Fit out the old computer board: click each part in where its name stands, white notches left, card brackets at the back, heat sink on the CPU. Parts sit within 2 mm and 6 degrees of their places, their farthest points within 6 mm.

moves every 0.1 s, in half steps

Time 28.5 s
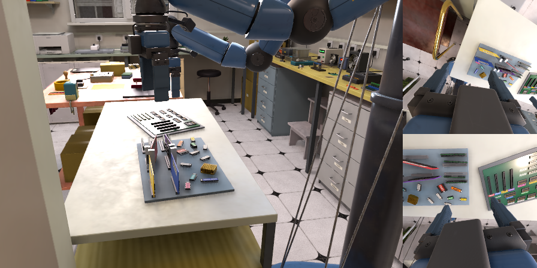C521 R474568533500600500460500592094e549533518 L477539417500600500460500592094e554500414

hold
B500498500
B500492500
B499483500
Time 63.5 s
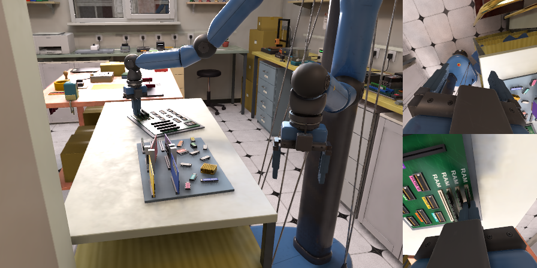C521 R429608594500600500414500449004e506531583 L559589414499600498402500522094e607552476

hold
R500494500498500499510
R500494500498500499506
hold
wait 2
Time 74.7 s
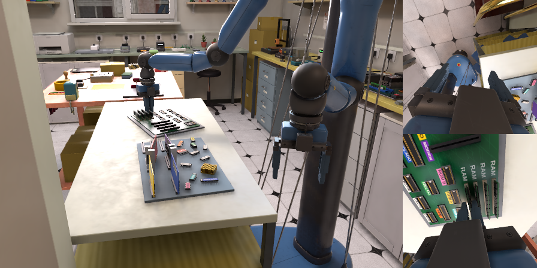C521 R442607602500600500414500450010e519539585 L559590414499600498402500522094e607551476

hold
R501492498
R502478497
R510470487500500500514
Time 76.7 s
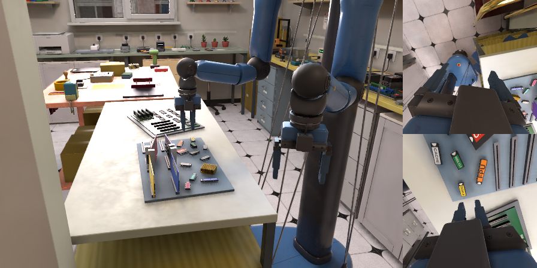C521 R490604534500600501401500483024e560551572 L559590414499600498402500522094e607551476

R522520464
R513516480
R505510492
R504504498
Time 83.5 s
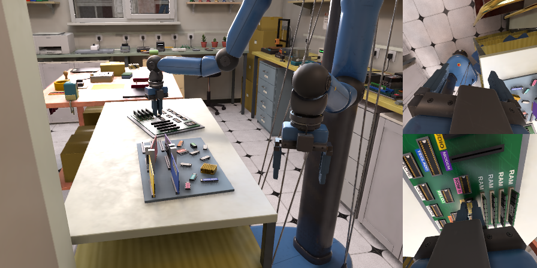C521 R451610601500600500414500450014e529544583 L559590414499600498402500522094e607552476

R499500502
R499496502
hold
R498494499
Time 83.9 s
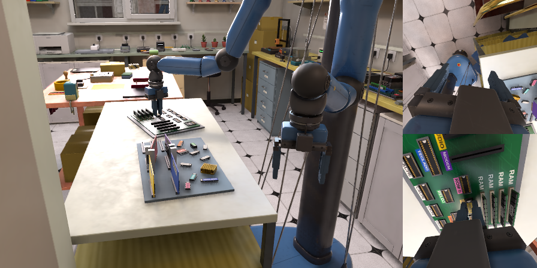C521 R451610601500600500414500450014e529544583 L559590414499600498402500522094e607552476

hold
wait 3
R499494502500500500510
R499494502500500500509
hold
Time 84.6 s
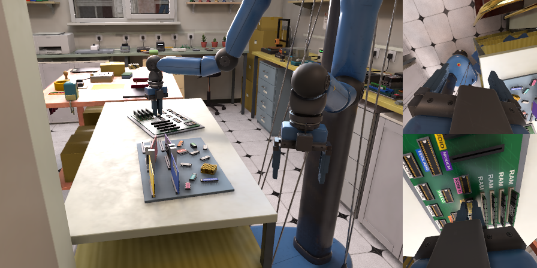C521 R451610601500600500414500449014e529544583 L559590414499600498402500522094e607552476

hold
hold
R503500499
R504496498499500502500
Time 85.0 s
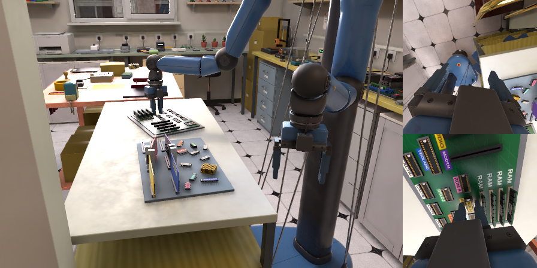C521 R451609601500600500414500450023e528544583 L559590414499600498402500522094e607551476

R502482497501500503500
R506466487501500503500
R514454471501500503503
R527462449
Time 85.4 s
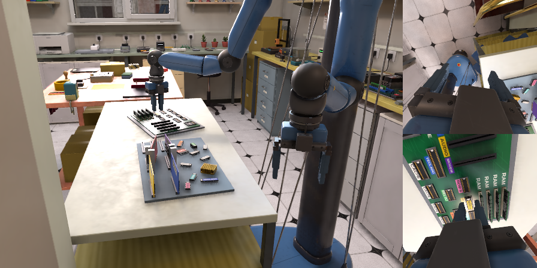C521 R452603598498600500414498450023e532545581 L559590414499600498402500522094e607551476

R539482426
R544496410498500499500
R547502406498502499503
R548504405
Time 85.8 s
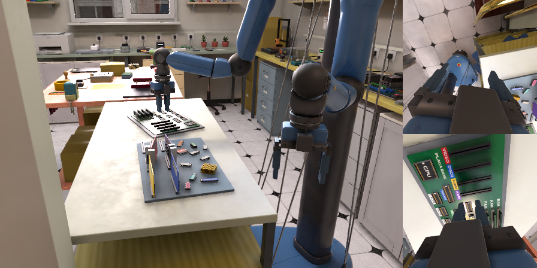C521 R462600579498600500413498450026e543549575 L559590414499600498402500522094e607551476

R548504405498504499500
R548502405498504499500
R547502406498504499500
R547502406498506499500
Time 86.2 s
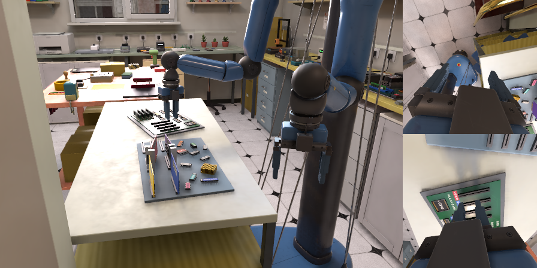C521 R472601558498600500412498453026e552551572 L559590414499600498402500522094e607551476

R546502404498506499500
R548504405498504499500
R548504405499504497500
R548506405500504496500
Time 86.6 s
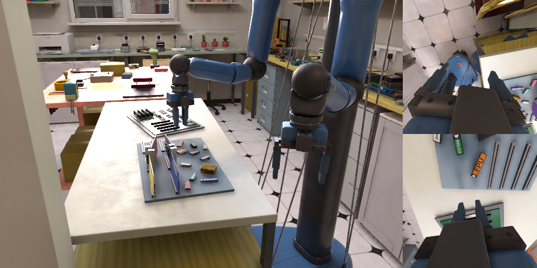C521 R483601537499600500410499456026e556551571 L559590414499600498402500522094e607551476

R547508406
R541512415
R533514429
R525514445
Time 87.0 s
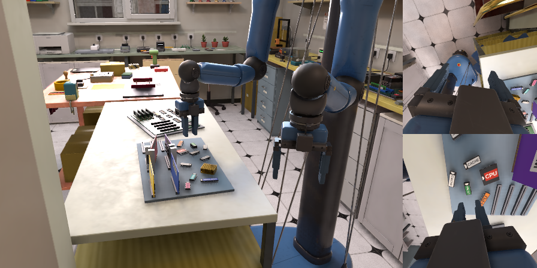C521 R492604519500600501410500457026e555551568 L559590414499600498402500522094e607551476

R516514463
R510514480
R505508492
R502504497
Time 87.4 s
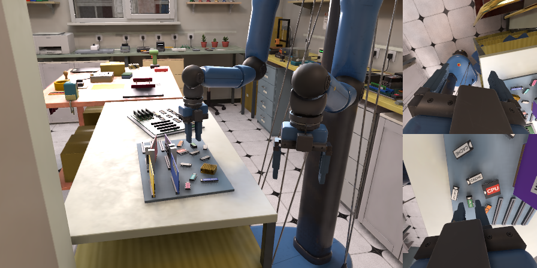C521 R495607513500600501410500457026e555551566 L559590414499600498402500522094e607551476

hold
hold
hold
R500512500
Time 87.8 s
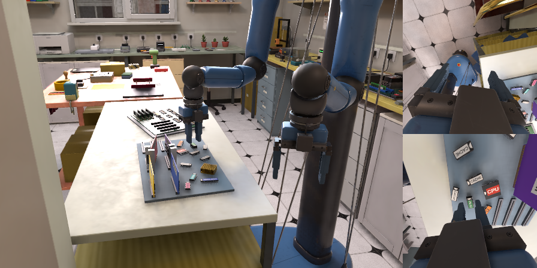C521 R495607513500600500410500457026e555551566 L559590414499600498402500522094e607551476

R500524500
R500522500
R500514500
hold
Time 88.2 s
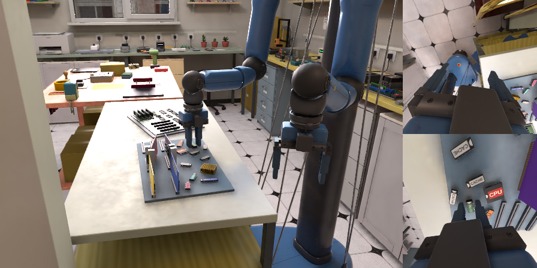C521 R495611513500600500410500457026e555551566 L559590414499600498402500522094e607551476

hold
R500500500498500499474
hold
hold
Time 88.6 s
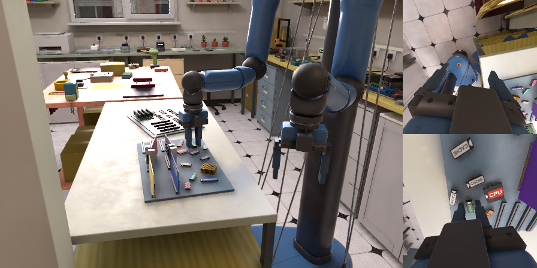C521 R495612513501600500410500457026e555551566 L559590414499600498402500522094e607551476

hold
hold
hold
hold
hold
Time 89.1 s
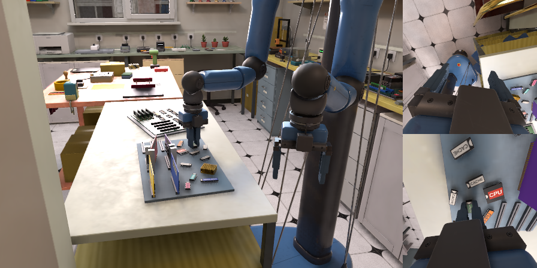C521 R495612513501600500410500457013e555551566 L559590414499600498402500522094e607551476

R498486503
R491472511
R474468534
R460470557
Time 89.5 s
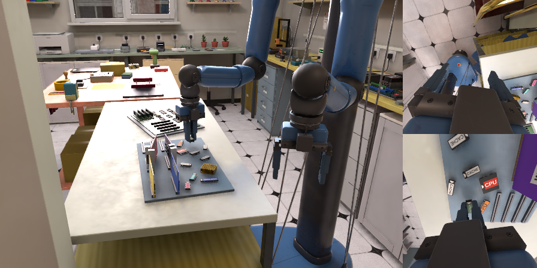C521 R491606518501600499410500457013e554551567 L559590414499600498402500522094e607551476

R451480578
R447490589
R448494595502498501500
R451494597502496501500
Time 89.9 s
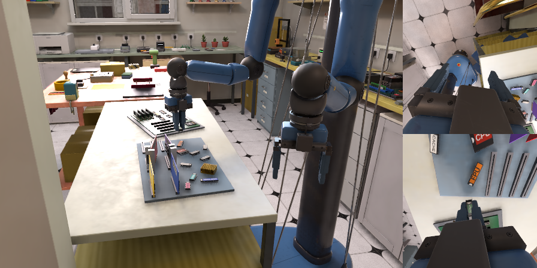C521 R480604538501600499410500456013e553551569 L559590414499600498402500522094e607551476

R456494597502494501500
R459494599502494501500
R463494602502494501500
R468494605502494501500
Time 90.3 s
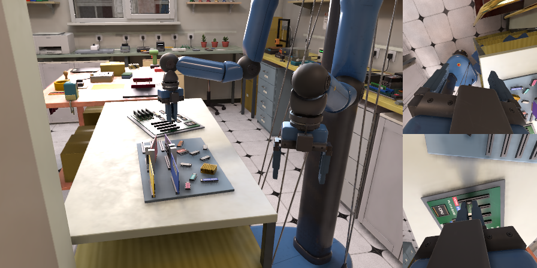C521 R471602560500600499412500452013e550550572 L559590414499600499402500522094e607551476

R472496605502496501500
R477500606502496501500
R481502606
R485504604
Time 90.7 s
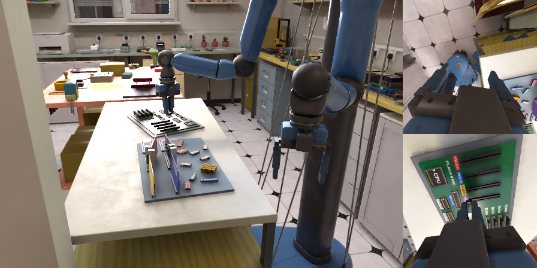C521 R466602584500600499413500450013e546550576 L559590414499600498402500522094e607551476

R489506590
R494508574
R498514553
R499516532
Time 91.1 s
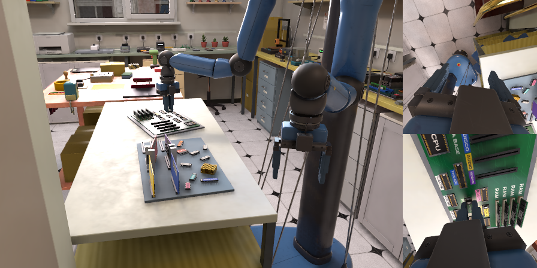C521 R465605598500600500413500450013e543549579 L559590414499600498402500522094e607551476

R498512515
R499506506
hold
hold
hold
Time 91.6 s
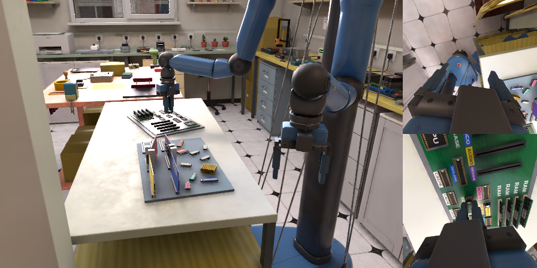C521 R465606600500600500413500450013e542549580 L559590414499600498402500522094e607551476

R502508501
R502518501500498500500
R500518500
R500512500
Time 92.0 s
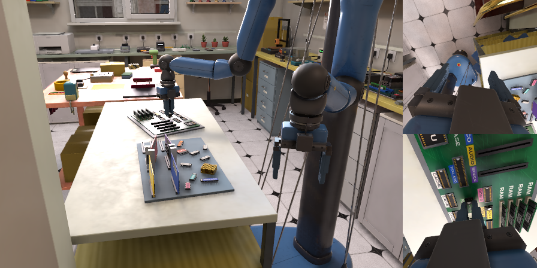C521 R465610600500600500414500449013e542549580 L559590414499600498402500522094e607551476

R500506500
hold
hold
hold
R500522500
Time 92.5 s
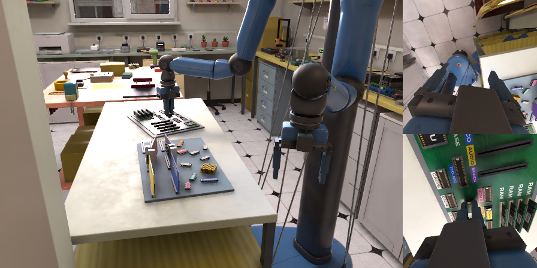C521 R465610600500600500414500449013e542549580 L559590414499600498402500522094e607551476

R500538500
R500538500
hold
R500540500
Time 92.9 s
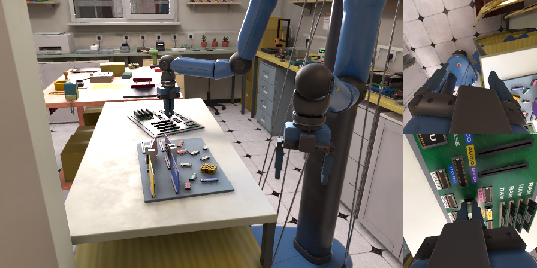C521 R465610600499600500414500449013e541548580 L560590414499600499402499522094e607551476

hold
R500538500
R500530500
R500522500
R500514500
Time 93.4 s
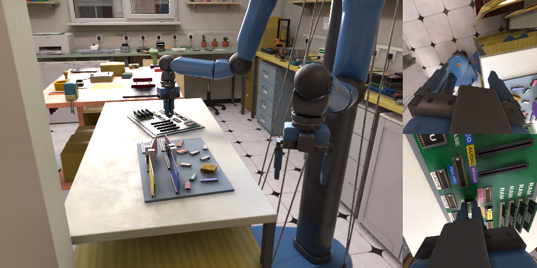C521 R465610600500600500414500449013e542549580 L560590414499600499402499522094e607552476

R500508500
R500502500
R500500500
R500496500
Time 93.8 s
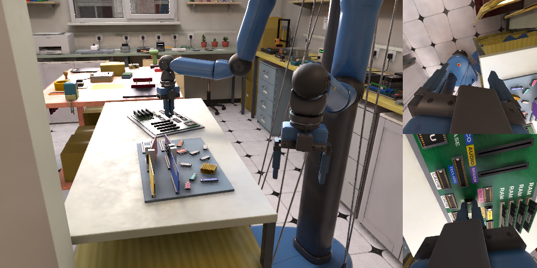C521 R465610600500600500414500449013e543549580 L559590414499600498402500522094e607552476

R500494500
hold
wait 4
R500494500500500500510
hold
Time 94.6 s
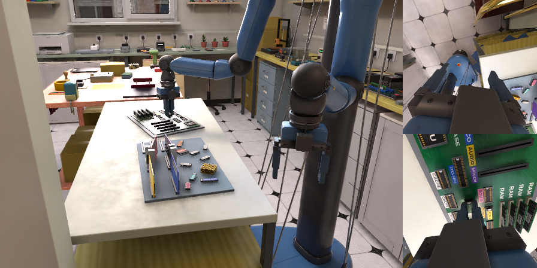C521 R465610600500600500414500449013e543549580 L559589414499600498402500522094e607552476

hold
hold
hold
hold
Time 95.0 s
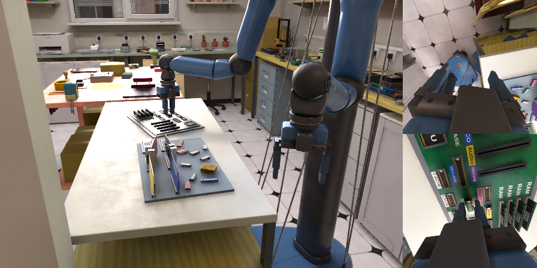C521 R465609600500600500414500449023e542549580 L559590414499600498402500522094e607551476

R500494500
R501480498
R504468486500500500503
R507462466
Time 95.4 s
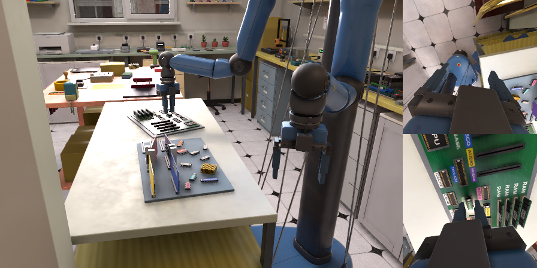C521 R465605598500600500414500449023e543549580 L559590414499600498402500522094e607551476

R513466442
R518480415
R521492398498496499503
R520494392498488499500
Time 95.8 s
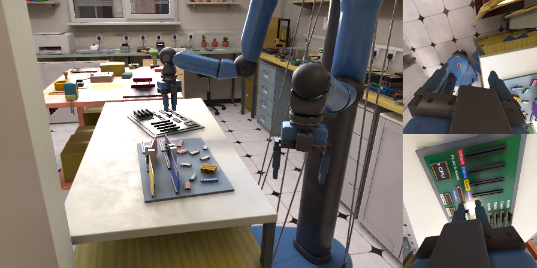C521 R469600581500600500415500448026e548550576 L559590414499600498402500522094e607551476

R520494392500480500500
R522494393500472500500
R522494393498468499500
R520494392498468499500
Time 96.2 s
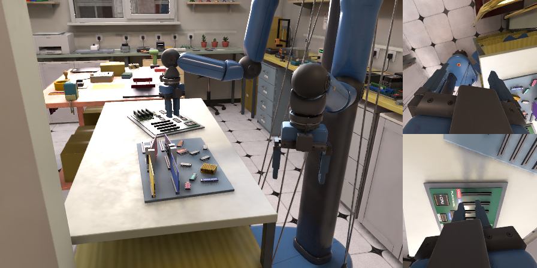C521 R473598557500600500426500433026e551551572 L559590414499600498402500522094e607551476

R520494392498468499500
R520492392498468499500
R520492392498468499500
R520494392498468499500
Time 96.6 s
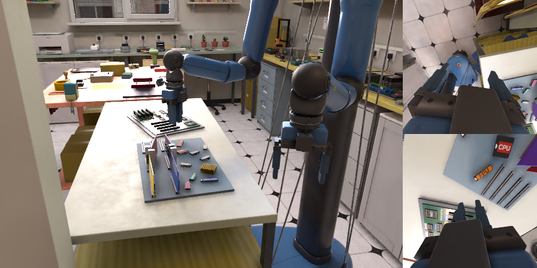C521 R478597534500600501445501417026e549550567 L559590414499600498402500522094e607551476

R520494392497468501500
R520494392497468501500
R520492392500470500500
R520492392500470500500
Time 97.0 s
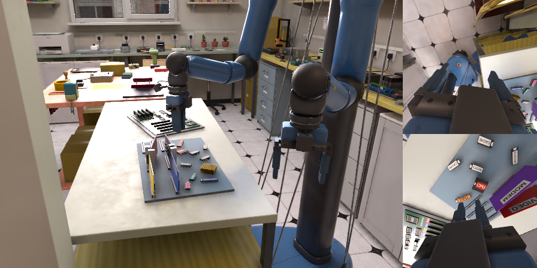C521 R483595510500600501466500406026e545548559 L559590414499600498402500522094e607551476

R520494392498476499500
R520494392498486499500
R518498400
R516508413
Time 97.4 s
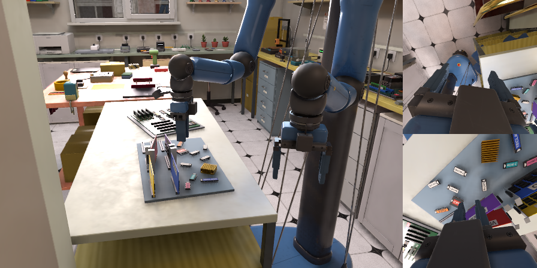C521 R487595486500600501478501403026e539543546 L559590414499600498402500522094e607551476

R513526437
R506548464
R503554483
R501544494
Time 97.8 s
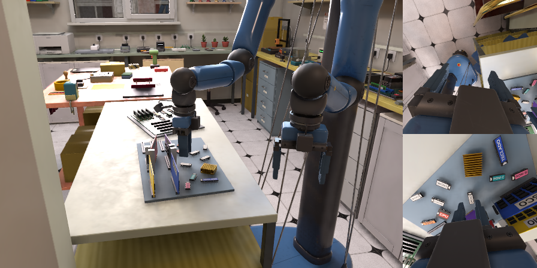C521 R489604476501600501478501403026e538540540 L559590414499600498402500522094e607552476

R498528499
R500516500
hold
R500502500
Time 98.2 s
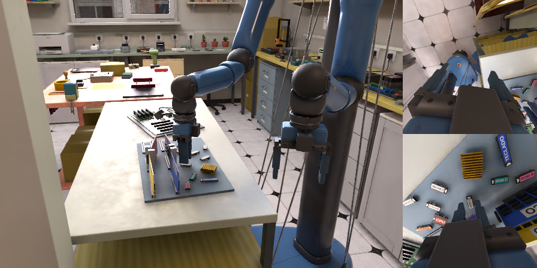C521 R489608476500600500478500403026e537540539 L559590414499600498402500522094e607551476

R499500502
hold
hold
R501510498
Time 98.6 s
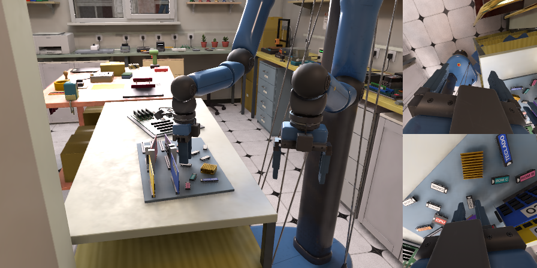C521 R489608476500600500477500403026e537540539 L559590414499600498402500522094e607551476

R504520498
R503518499
R500510500
R500504500
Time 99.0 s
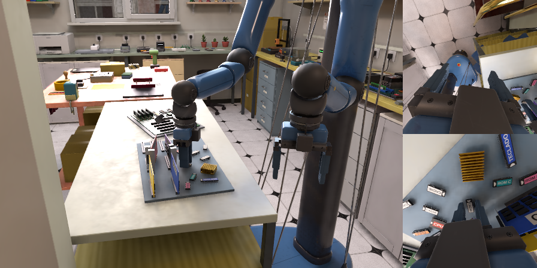C521 R490612476500600500478500403026e537540539 L559590414499600498402500522094e607551476

hold
hold
R500500500500500500474
hold
hold
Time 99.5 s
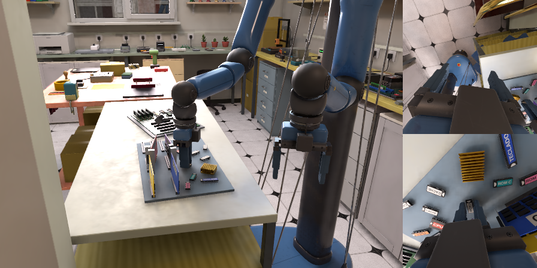C521 R490612476500600500478500403020e537540539 L559590414499600498402500522094e607551476

hold
hold
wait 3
R501484503
R500468507
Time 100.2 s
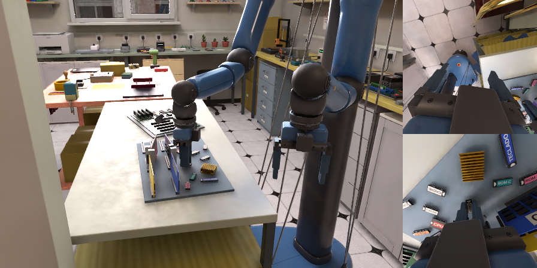C521 R490611476500600500478500403014e537540539 L559590414499600498402500522094e607552476

R499464528
R498466553
R495474580
R494484600500502500500
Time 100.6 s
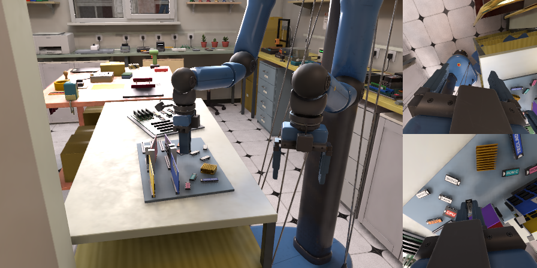C521 R489603487500600500478500403014e541544548 L559590414499600499402500522094e607551476

R495492610500512500500
R494496612502524501500
R492498611503530499500
R493500609501534498500
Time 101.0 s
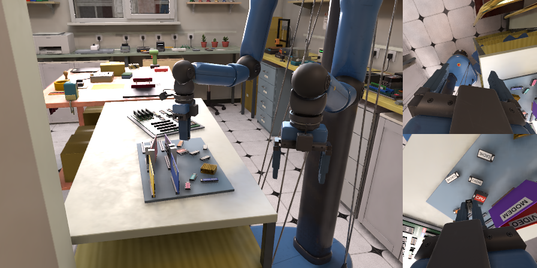C521 R487602511500600499463500407014e549549562 L559590414499600498402500522094e607551476

R493500609502536501500
R494498612502536501500
R494498612502536501500
R492498611503536499500
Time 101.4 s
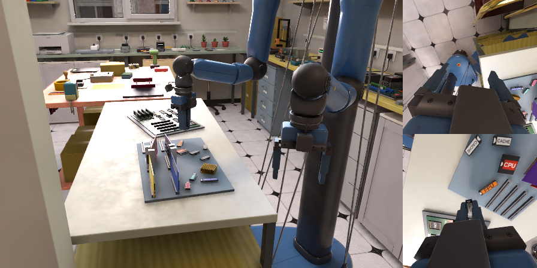C521 R486601536500600499439499421014e557551571 L559590414499600499402500522094e607551476

R492498611501538498500
R493498609500538500500
R493500609502536501500
R492502611503532499500
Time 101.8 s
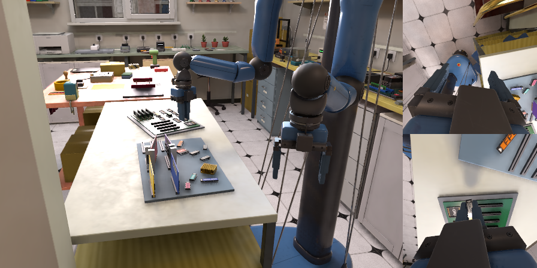C521 R484601560500600499419499441014e563551574 L559590414499600498402500522094e607551476

R491502610503520499500
R492502608502508501500
R492506596
R494512578
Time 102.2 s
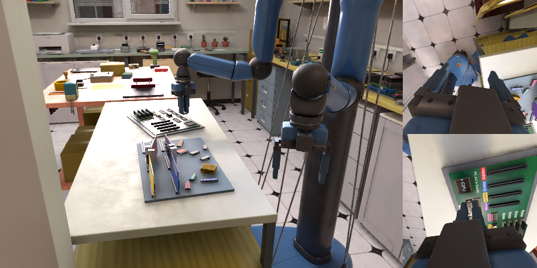C521 R483602583500600499414499449014e562551575 L559590414499600498402500522094e607551476

R494520551
R497524524
R499518509
R499510502
